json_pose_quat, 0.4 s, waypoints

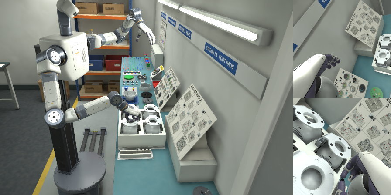R 549 -155 190, 5 2 -100, 87 49 6, 0, tips 17 35 106, 18 56 108, 7 44 70, -10 40 63, -22 40 56. L 470 343 572, 0 0 -100, -93 38 0, 96, tips 15 21 118, 21 -114 119, 4 -115 121, -13 -115 117, -28 -113 96. Base. Camera 858 -1173 929, -20 86 -47, 97 24 4
{"right": {"position": [0.549, -0.155, 0.190], "rotation": [0.017, 0.505, 0.862, 0.024], "gripper": 0.000, "thumb": [0.017, 0.035, 0.106], "index": [0.018, 0.056, 0.108], "middle": [0.007, 0.044, 0.070], "ring": [-0.010, 0.040, 0.063], "little": [-0.022, 0.040, 0.056]}, "left": {"position": [0.470, 0.343, 0.572], "rotation": [0.002, 0.559, -0.829, 0.001], "gripper": 0.096, "thumb": [0.015, 0.021, 0.118], "index": [0.021, -0.114, 0.119], "middle": [0.004, -0.115, 0.121], "ring": [-0.013, -0.115, 0.117], "little": [-0.028, -0.113, 0.096]}, "base": [0.000, 0.000, 0.000]}

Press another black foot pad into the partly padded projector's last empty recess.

{"right": {"position": [0.512, -0.027, 0.191], "rotation": [0.013, 0.505, 0.863, 0.019], "thumb": [0.017, 0.036, 0.105], "index": [0.019, 0.056, 0.107], "middle": [0.006, 0.044, 0.071], "ring": [-0.010, 0.040, 0.064], "little": [-0.021, 0.039, 0.056]}, "left": {"index": [0.021, -0.115, 0.118], "middle": [0.004, -0.116, 0.120]}}
